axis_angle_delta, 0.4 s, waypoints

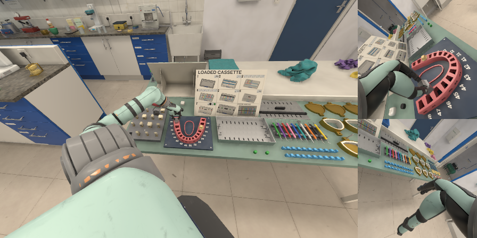R 439 -224 1041, 0 0 -100, 100 0 0, 81, tips 13 -10 103, 18 89 104, 3 90 105. L 357 484 893, 0 0 -100, -87 48 0, 5, tips 14 -27 105, 14 -51 106, 6 -37 53. Base. Head 52 45. Camera 78 66 1430, 39 55 -74, 78 -62 -5

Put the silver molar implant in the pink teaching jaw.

right position: 0.0 0.0 0.0
left position: 0.0 -0.1 -0.5; rotation: -0.61 -0.18 -0.77 0.5; gripper: 0.0; thumb: 0.2 -1.4 -0.4; index: 0.2 1.5 -0.5; middle: 0.0 0.0 0.0
base: 0.0 0.0 0.0
head: -0.1 0.0
